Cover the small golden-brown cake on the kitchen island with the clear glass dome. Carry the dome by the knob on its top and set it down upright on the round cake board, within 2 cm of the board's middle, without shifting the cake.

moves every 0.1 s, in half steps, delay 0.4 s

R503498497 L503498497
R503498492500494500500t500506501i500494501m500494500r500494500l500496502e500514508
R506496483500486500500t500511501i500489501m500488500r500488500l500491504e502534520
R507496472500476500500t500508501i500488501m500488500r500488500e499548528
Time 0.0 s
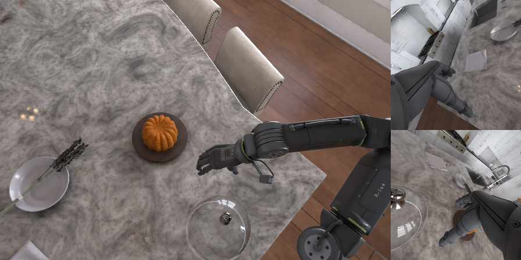C562 R524687318500600500400500500080t513490603i518589604m503590605r489590602l476588586e622638321 L468664222500600500600500500081t513510603i518411604m503410605r489410602l476412586e530618156

R510494464500466500500t500505500i500496500m500495500r500496500e497548530
R510494458500460500500t500503500r500497500l500497502
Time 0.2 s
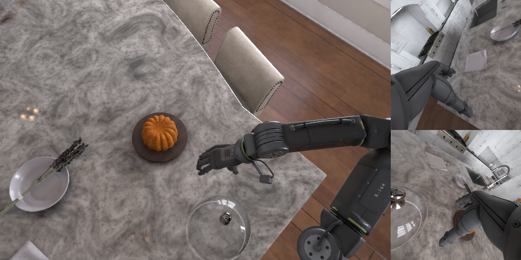C562 R524687318500600500400500500080t513490603i518589604m503590605r489590602l476588586e622638321 L468664222500600500600500500081t513510603i518411604m503410605r489410602l476412586e530618156

R510494452500456500500t500511501i500496500m500498500r500498500
R512494451500454500500t500502500i500498500
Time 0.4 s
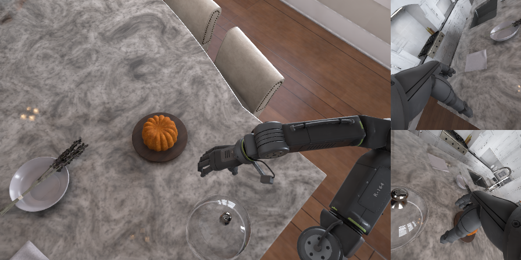C562 R524687317500600500400500497076t513495604i518583605m503584605r490584602l476584588e622640322 L468664222500600500600500500081t513510603i518411604m503410605r489410602l476412586e530618156

R511494449500454500500t500508500i500496500
R512492451500454500500t501518498i500491500m500494499
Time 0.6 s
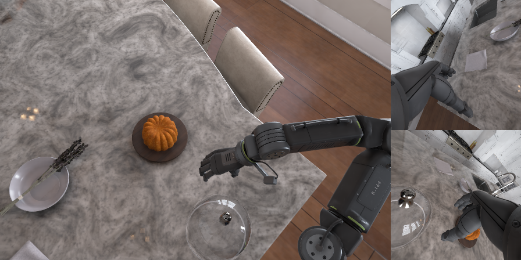C562 R525687314500600500401500486066t513499605i518578606m503578605r489579602l476579590e622644325 L468664222500600500600500500081t513510603i518411604m503410605r489410602l476412586e530618156

R512492451500454500500t500503500i500498500m500498500
R512492451500454500500t500493500i500503500m500501500
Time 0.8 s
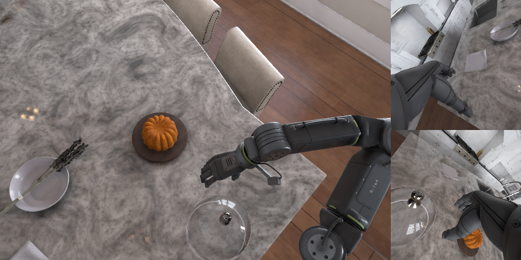C562 R526686310500600500403500474060t513504605i518576606m503578605r490577602l476578591e621647327 L468664222500600500600500500081t513510603i518411604m503410605r489410602l476412586e530618156

R512494451499454501500
R512494451499454499500m500502500e471514521
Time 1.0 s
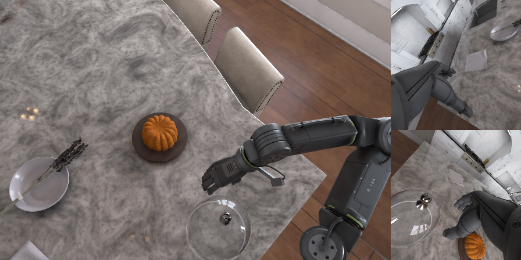C562 R526686307500600500406500465058t513505605i518575606m503576605r490576602l476578591e620650329 L468664222500600500600500500081t513510603i518411604m503410605r489410602l476412586e530618156

R512494451499454499500e464510520
R512494454499458499500e462508518
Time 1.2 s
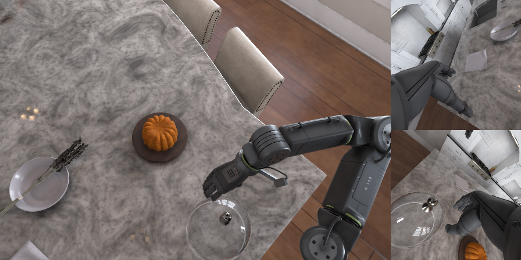C562 R527685303500600501413500450045t513514605i518571606m503573605r490576602l476577591e618652330 L468664222500600500600500500081t513510603i518411604m503410605r489410602l476412586e530618156

R510494458500460500500
R510494464499468501500
